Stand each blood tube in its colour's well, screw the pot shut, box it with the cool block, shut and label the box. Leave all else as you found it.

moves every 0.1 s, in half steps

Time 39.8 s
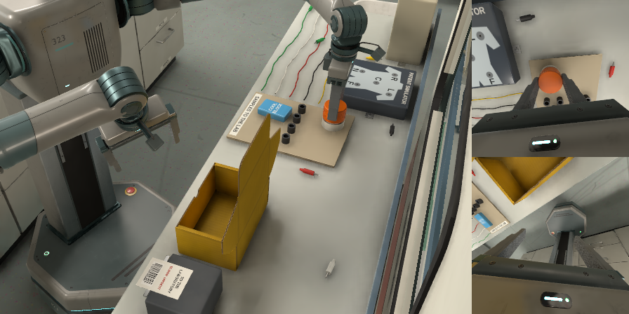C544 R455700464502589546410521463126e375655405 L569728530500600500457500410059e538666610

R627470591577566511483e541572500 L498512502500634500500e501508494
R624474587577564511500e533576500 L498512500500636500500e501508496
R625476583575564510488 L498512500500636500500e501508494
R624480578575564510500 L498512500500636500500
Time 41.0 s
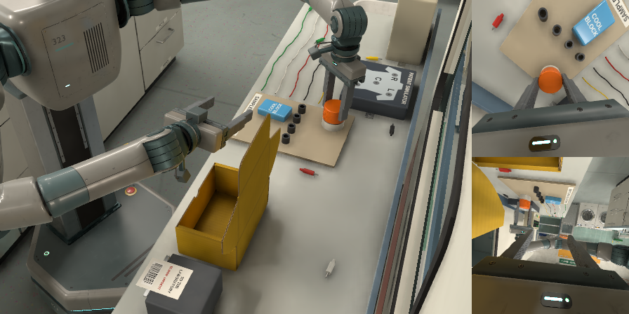C544 R499693492549526583414500551090e386682407 L569728530500600500460500592059e538667610

L498512500500636500500e501508494
L498512500500636500500e501508494
L498512502500636500500e501506496
L498512502500636500500
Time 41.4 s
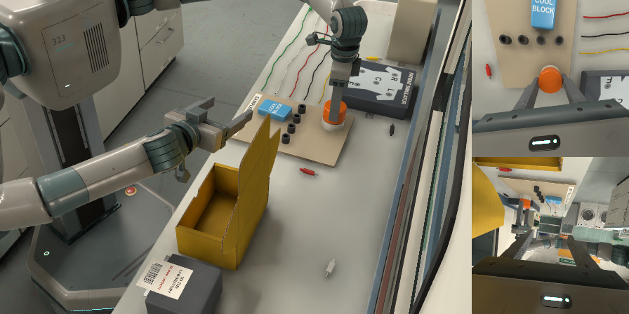C544 R499693492550526583414500551090e386683407 L569728530500600500534500594059e538668610

L498512502500628500500
L498510502500594500500
hold
hold
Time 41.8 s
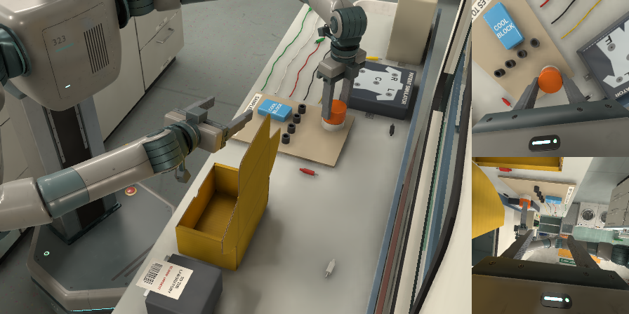C544 R499693492550526583414500551090e386683406 L569728530500600500580500560059e538668610

L498510500
hold
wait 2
L498492500
L498474500500496500500
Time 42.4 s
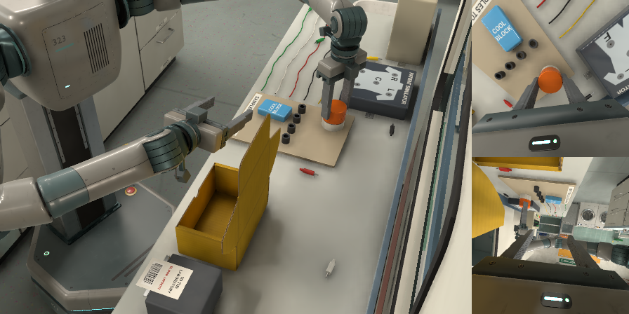C544 R499693492550526583414500551090e386683407 L569728530500600500581500558059e538668610

L498454500500464500500
L494436501500426500500e500470488
L490424500500394500500e498462487
L486420497500380500500e496452489
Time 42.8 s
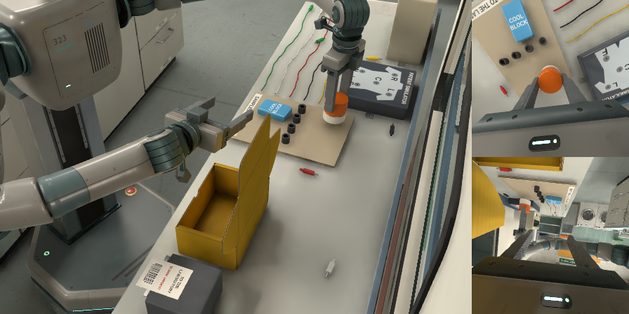C544 R499693492550526583414500551090e386682406 L568720530500600500559500581059e538664610

L476424496500372500500e491430492
L467432492500370500500e489422492
L455442491500368500500e486422497
L445454490502370500500e489444496
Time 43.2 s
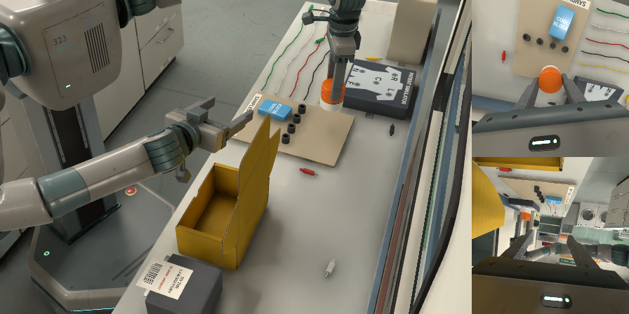C544 R499693492550526583414500551090e386683406 L564709529500600500490500599059e537653610

L439464488500370500500e491458494
L434474485500372502500
L432482485500372502500
L430486485500372502500
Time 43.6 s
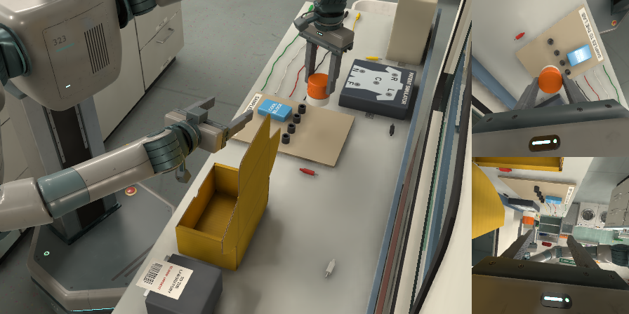C544 R499693492550526583414500551090e386683406 L554704527500600500426500567059e535647610

L428488484500372500500e496478489
L428490484500372500500e494472491
L428488484500374500500e492468486
L428490484500374502500e491468484
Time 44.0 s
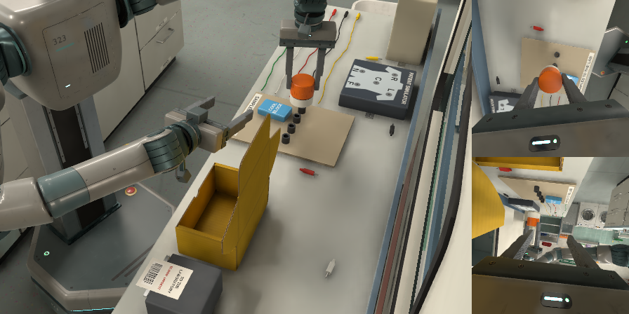C544 R499693492550526583414500551090e386683407 L543703524501600500400501501059e534642609

L428490484500372502500e491468482
R499502504 L426490484500370502500e490466480
R506512520 L424488483500370502500e488462477
R518526536 L424488483500372502500e486460475
